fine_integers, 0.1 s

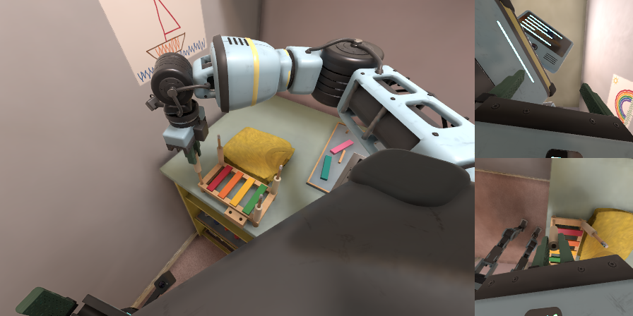R 496 -104 176, 0 0 -100, 71 -71 0, 18. L 225 92 306, 0 -20 98, 77 63 13, 110. Base. Head -30 50. Camera 159 -39 552, 56 -32 -77, -50 -87 0
49590,-10378,17618,28997,12027,-30,1804,22483,9190,30557,1889,847,-8685,11000,0,0,0,-5250,8710

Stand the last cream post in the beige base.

49587,-10386,13676,29000,12030,4,0,22481,9219,30578,1889,844,-8685,11000,0,3,0,-5247,8709
